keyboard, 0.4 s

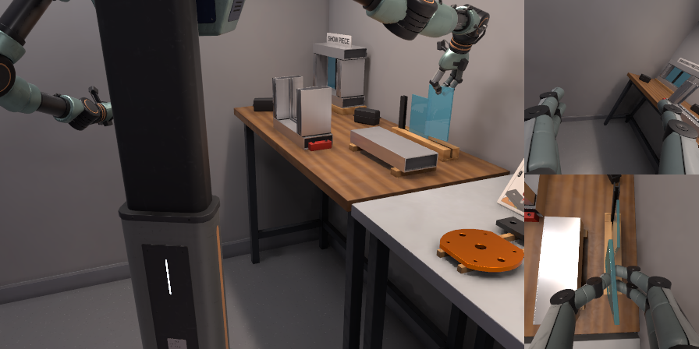R 547 290 1392, -8 89 44, 93 -9 35, 0, tips 0 -8 142, 12 9 145, -12 9 144. L -471 328 1432, 15 20 97, 94 -34 -7, 126, tips 0 75 145, 12 -74 147, -12 -74 147. Base. Camera 1386, -1 37 93, 100 4 0

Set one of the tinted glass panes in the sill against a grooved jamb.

R> a78 r37 w34 k8 q6 j3
